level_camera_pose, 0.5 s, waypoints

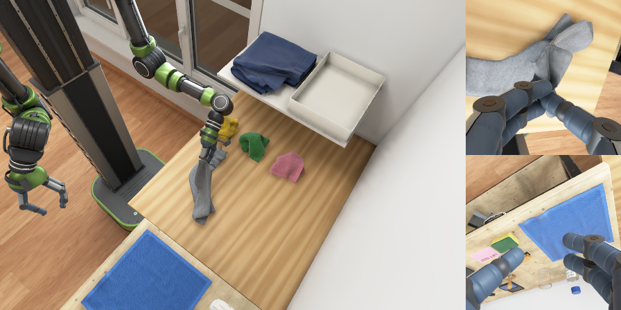R -485 840 318, 24 91 -34, 86 -4 51, 37, tips 0 -27 146, 12 27 146, -12 27 146. L -56 1049 613, -13 93 -34, -45 -36 -82, 0, tips 0 6 144, 12 -1 146, -12 -4 146. Base. Camera 1241, 4 85 52, 100 -5 0
R379710329524591466586496551037t500500500i500500500m500500500 L486762403487593466455464418000t500500500i500500500m500500500 B500500500

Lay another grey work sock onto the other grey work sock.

R379710330 L493791431492598482453480414001t500471481i500524485m500523487
